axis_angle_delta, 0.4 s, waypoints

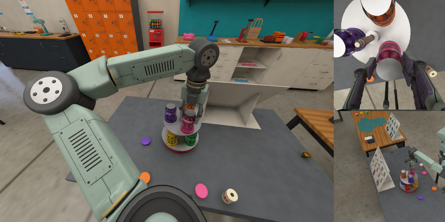R 564 -141 1018, 0 0 -100, -47 -88 0, 54. Base. Camera 239 -9 1355, 73 -8 -68, -11 -99 0

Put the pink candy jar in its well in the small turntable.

position: -0.2 -0.1 -1.8; gripper: 4.5
base: 0.0 0.0 0.0
